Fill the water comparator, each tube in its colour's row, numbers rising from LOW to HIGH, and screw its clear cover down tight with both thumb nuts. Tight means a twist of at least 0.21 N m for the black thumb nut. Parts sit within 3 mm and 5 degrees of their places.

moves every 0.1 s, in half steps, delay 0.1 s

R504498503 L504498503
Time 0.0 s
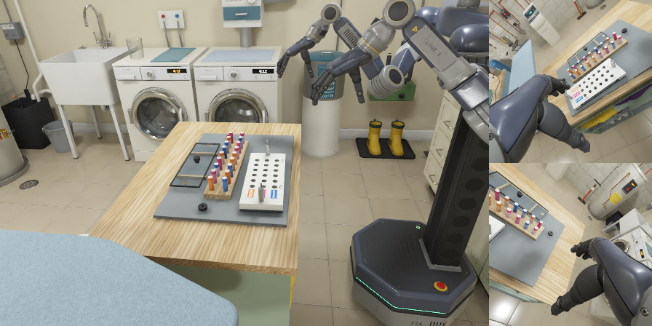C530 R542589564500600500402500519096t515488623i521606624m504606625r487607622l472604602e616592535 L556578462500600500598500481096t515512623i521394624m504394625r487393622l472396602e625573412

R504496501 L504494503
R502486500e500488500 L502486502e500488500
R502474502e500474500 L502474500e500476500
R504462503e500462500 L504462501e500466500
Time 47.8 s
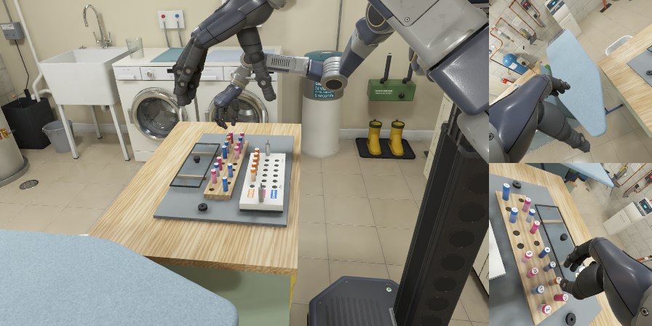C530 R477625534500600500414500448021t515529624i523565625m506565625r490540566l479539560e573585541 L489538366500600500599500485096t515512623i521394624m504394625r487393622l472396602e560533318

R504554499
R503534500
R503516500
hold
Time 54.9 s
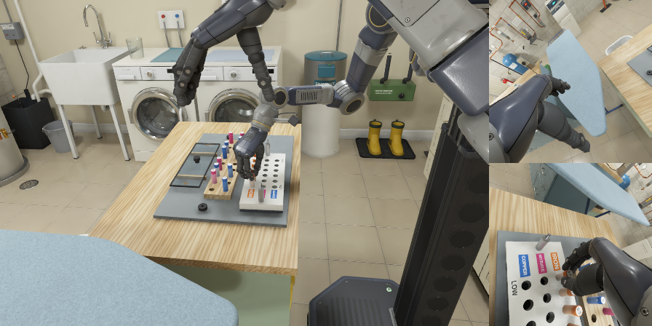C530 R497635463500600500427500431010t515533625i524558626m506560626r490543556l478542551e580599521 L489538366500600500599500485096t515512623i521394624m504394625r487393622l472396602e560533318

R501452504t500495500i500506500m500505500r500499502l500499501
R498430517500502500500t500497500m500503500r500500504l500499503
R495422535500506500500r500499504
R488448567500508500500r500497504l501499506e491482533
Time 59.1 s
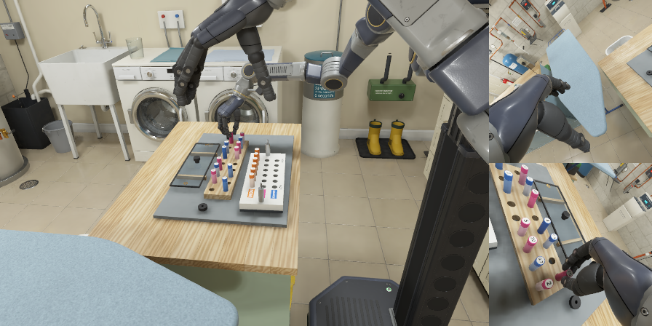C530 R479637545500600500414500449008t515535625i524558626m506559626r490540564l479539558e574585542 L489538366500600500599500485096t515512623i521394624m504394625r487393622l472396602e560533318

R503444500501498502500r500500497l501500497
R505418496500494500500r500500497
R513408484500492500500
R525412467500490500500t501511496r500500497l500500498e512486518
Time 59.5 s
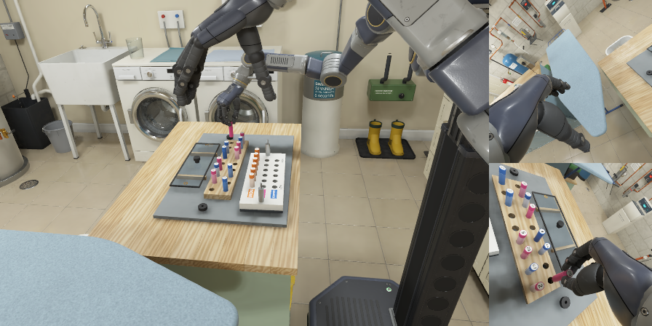C530 R479623545500600500416500446008t515535625i524557625m506558626r490540561l479539555e574583544 L489538366500600500599500485096t515512623i521394624m504394625r487393622l472396602e560533318

R542432447500490500500t501512496i499495498m500494497l500500498e523498509
R554454433499490498500t501513496i499494498m500493497r500501497l500501498
R559476421499490498500
R562492418499490498500l500501499
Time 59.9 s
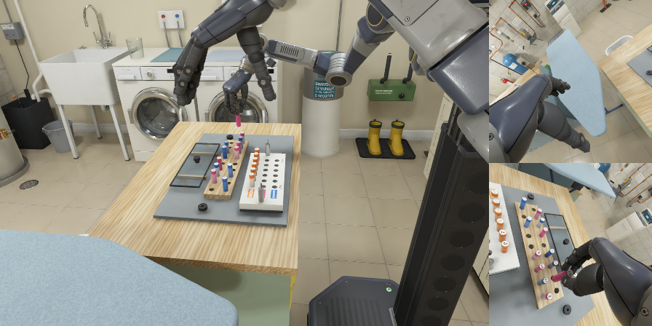C530 R488610532500600500420500440007t515535624i524557625m506558626r491540558l479540553e579583546 L490538366500600500599500485096t515512623i521394624m504394625r487393622l472396602e560533318

R564500417499490498500r499501499l500501499
R564504417500490500500
R561516419500490500500e540536457
R557532425499490498500r500501499l500501499e544536449
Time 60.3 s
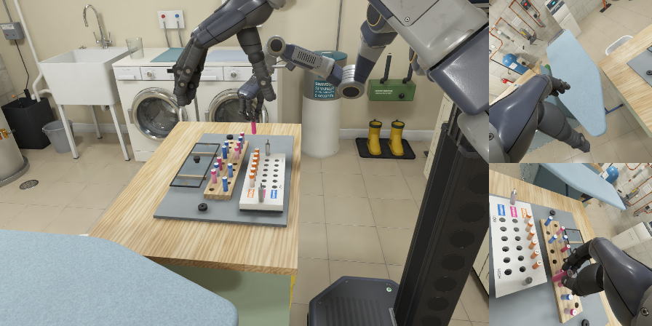C530 R502611514499600501424500435007t515535624i524556625m506558626r490541557l479541552e588591538 L489538366500600500599500485096t515512623i521394624m504394625r487393622l472396602e560533318

R549548440499492498500e542536437
R532562461e538532433
R516562479e527524444
R506550492e515514465
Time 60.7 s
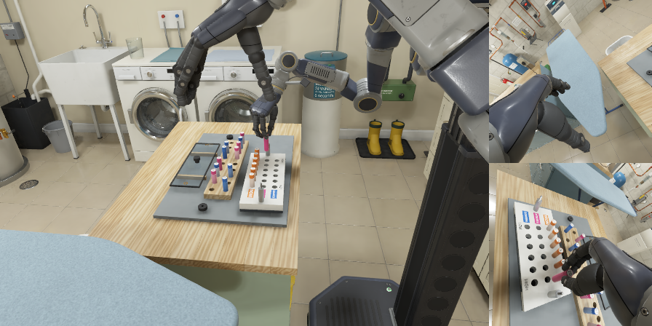C530 R511622502500600500427500431007t515535624i524556625m506558626r490542556l478542551e598599524 L490538366500600500599500485096t515512623i521394624m504394625r487393622l472396602e560533318

R503532500
hold
hold
hold
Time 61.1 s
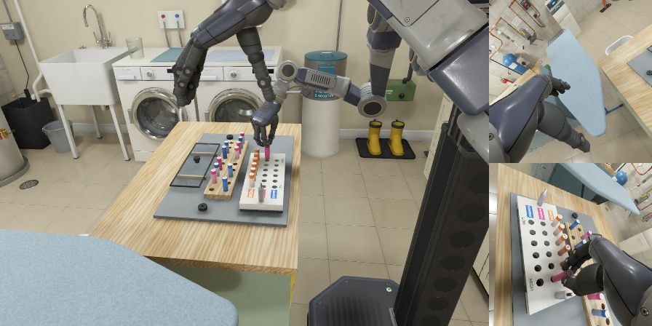C530 R511628502500600500427500431007t515535624i524556625m506558626r490542556l478542551e600601519 L489538366500600500599500485096t515512623i521394624m504394625r487393622l472396602e560533318

R500502500
R500506500
R501510502
R501510502
R503510500
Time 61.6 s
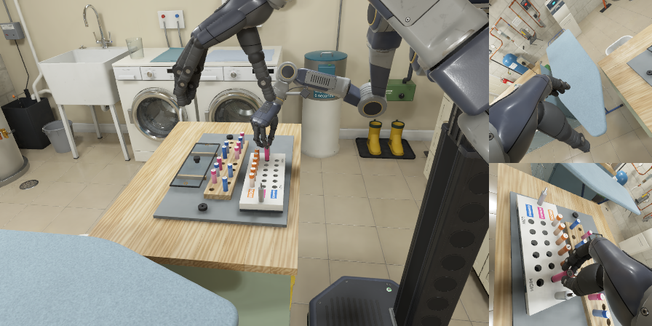C530 R510629502500600500427500431007t515535624i524556625m506558626r490542556l478542551e600601518 L489538366500600500599500485096t515512623i521394624m504394625r487393622l472396602e560533318

R503510500
hold
hold
hold
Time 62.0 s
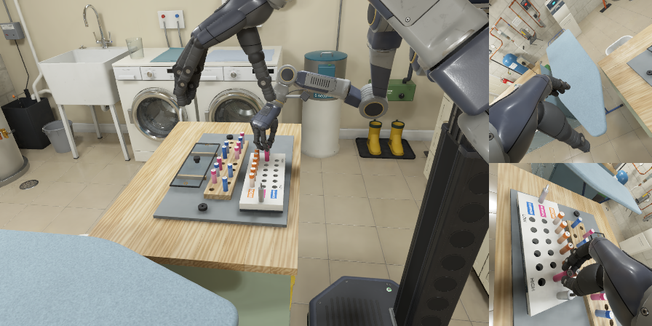C530 R510631501500600500427500431007t515535624i524556625m506558626r490542556l478542551e600602517 L489538366500600500599500485096t515512623i521394624m504394625r487393622l472396602e560533318

R504512502t500506498i499497499m500496498
R504524502t500499500i500499500m500499500
Rt500499500i500502500m500502500
R503500500t500498500i500503500m500503500
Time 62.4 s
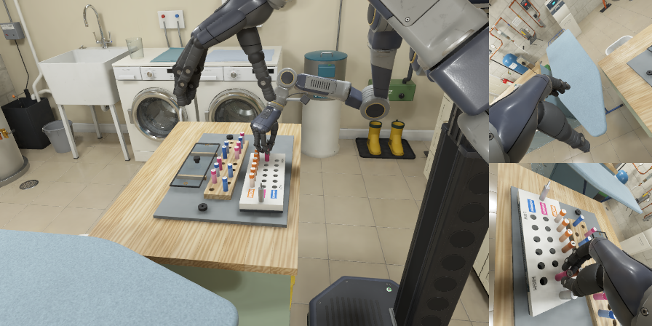C530 R511634502500600500427500431009t515533625i525557625m506559626r490542556l478542551e601602515 L489538366500600500599500485096t515512623i521394624m504394625r487393622l472396602e560533318

R503478500t500497500i500504500m500504500
R501456502t500495500i500506500m500506500r500499502l500499501
R493434501500506500500m500504500r500497503l501497503
R477424498500510500500t500498500i499503500r500499506l501498505
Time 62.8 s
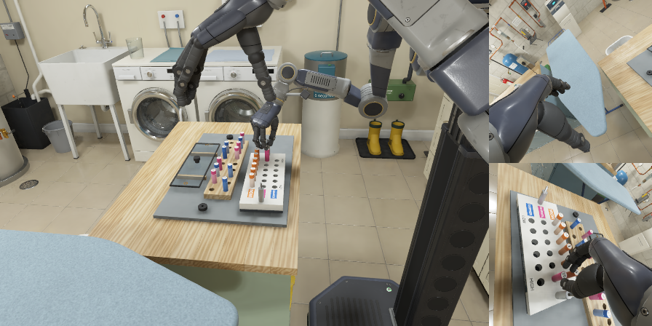C530 R510628502500600500427500432019t515530625i525563625m506565626r490541557l478541551e600602517 L489538366500600500599500485096t515512623i521394624m504394625r487393622l472396602e560533318

R447448492500510500500m500500499r500500504
R417480487498512501500r500500503l500500502
R403496486498512501500r500500502l500500503e416464545
R401500486500512500500r500500502e413462535
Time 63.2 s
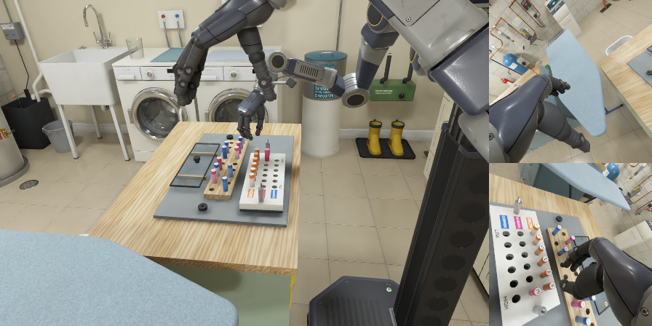C530 R497619499500600500421500438021t515528625i524564625m506565625r490540562l479539556e588596530 L489538366500600500599500485096t515512623i521394624m504394625r487393622l472396602e560533318

R402500487500512503500r500500502l500500503e413464520
R406504486500512503500r500500502e421468505
R426530491500512503500r500500502e446482490
R449560495500512503500e472498482
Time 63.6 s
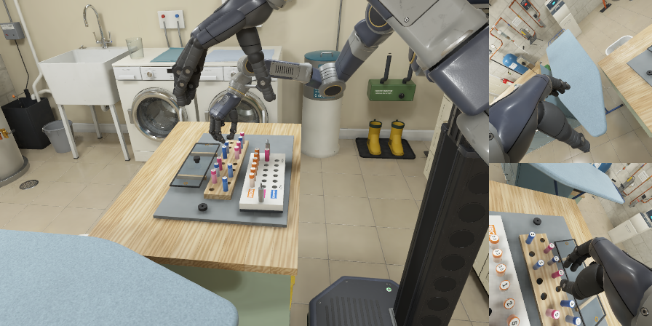C530 R475619496501600500416501445021t515528625i524564625m506565625r490540565l478539559e569588535 L489538366500600500599500485096t515512623i521394624m504394625r487393622l472396602e560533318

R477572501
R497572503
R504556505501502502500
R505536503
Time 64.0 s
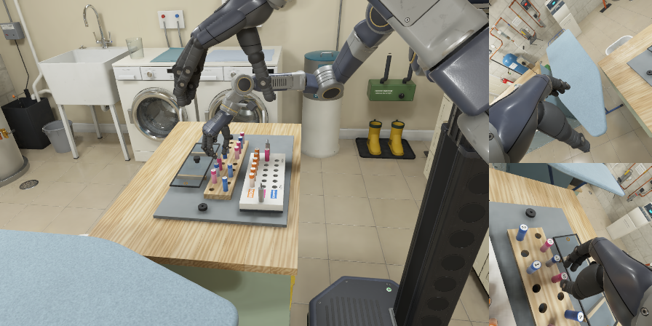C530 R470634495500600500414500449021t515528625i524564625m506565625r490540566l478539559e566589531 L489538366500600500599500485096t515512623i521394624m504394625r487393622l472396602e561533318

R504518502
hold
R501500502
hold
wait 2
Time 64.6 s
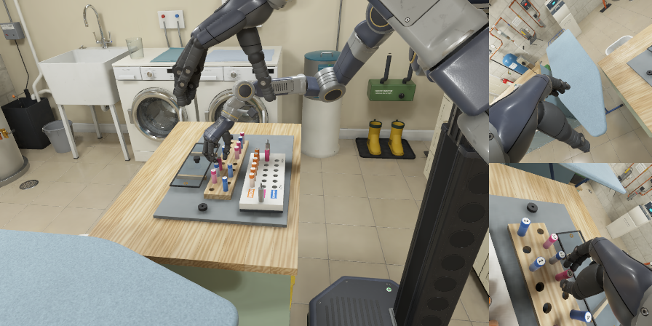C530 R470638496500600500414500449021t515528625i524564625m506565625r490540566l478539559e567590530 L489538366500600500599500485096t515512623i521394624m504394625r487393622l472396602e560533318

hold
R503500503
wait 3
Rt500506500i500495500m500496500
hold
Rt500506500i500495500m500495500
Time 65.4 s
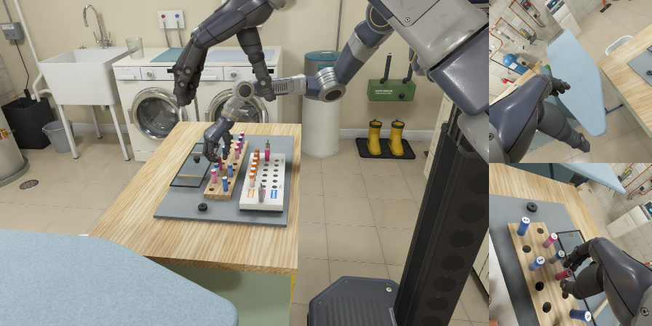C530 R470638496500600500414500449019t515530625i524563625m506564625r490540566l478539559e567590530 L489538366500600500599500485096t515512623i521394624m504394625r487393622l472396602e560533318

Rt500506500i500495500m500495500
Rt500502500i500494500m500495500
Rt500503499i500498500m500499500
Rt501508497i499498498m500499498r500500499l501500499
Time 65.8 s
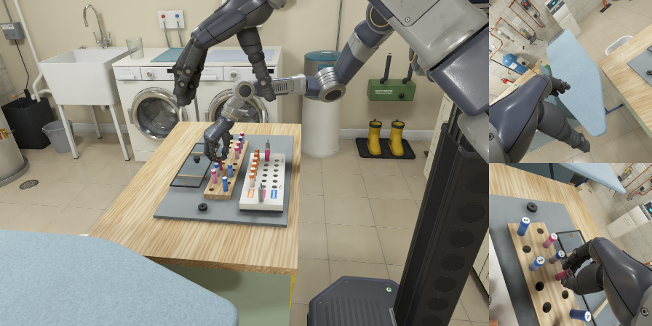C530 R470638496500600500414500449010t515534625i524558626m506559626r490540566l478539559e567590530 L489538366500600500599500485096t515512623i521394624m504394625r487393622l472396602e560533318

Rt501513496i499497498m500497498r500500497l501500497
Rt501514496i499494498m500495498
Rt501512496i499493498r500500497l501500497
R503488500m500494497r500500497l501500498
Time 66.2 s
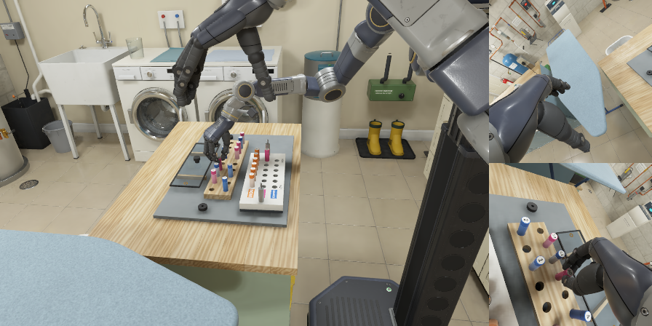C530 R470638496500600500414500449008t515536624i524559626m506560625r490540563l479539557e567590530 L489538366500600500599500485096t515512623i521394624m504394625r487393622l472396602e560533318

R503470500l500500498
R501444502500498500500r500500497l500500498
R501422502499492498500
R513414500500488500500r500501497l500501498e486474527
